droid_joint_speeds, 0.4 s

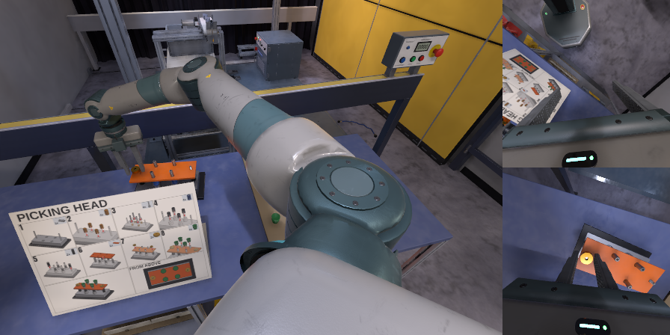R joints 87 39 -107 59 -82 72 62, 742 -406 119, 0 0 -100, -67 -74 0, 38. L joints 85 35 -63 120 -81 113 -94, 499 155 366, 0 0 -100, 0 100 0, 128. Torso joints 811. Base. Head -62 45. Camera 95 -73 719, 33 -63 -70, -89 -46 0

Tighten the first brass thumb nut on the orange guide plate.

[-0.05, 0.01, 0.10, -0.01, -0.07, 0.05, -2.06, 0.70, 0.00, 0.00, 0.00, 0.00, 0.00, 0.00, 0.00, 0.00, 0.001, 0.000, 0.000, 0.000, 0.00, 0.00]
